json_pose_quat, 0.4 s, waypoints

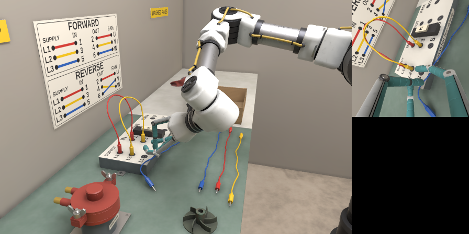R 612 -53 109, 76 -32 -56, -55 13 -82, 32, tips 0 28 181, 17 10 200, -17 10 199. Base. Camera 313 638 514, 27 -88 -40, -96 -29 0
{"arm": {"position": [0.612, -0.053, 0.109], "rotation": [0.240, -0.522, 0.713, -0.403], "gripper": 0.032, "thumb": [0.000, 0.028, 0.181], "index": [0.017, 0.010, 0.200], "middle": [-0.017, 0.010, 0.199]}, "base": [0.000, 0.000, 0.000]}

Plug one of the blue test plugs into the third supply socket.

{"arm": {"position": [0.583, -0.020, 0.117], "rotation": [0.142, -0.536, 0.796, -0.244]}}
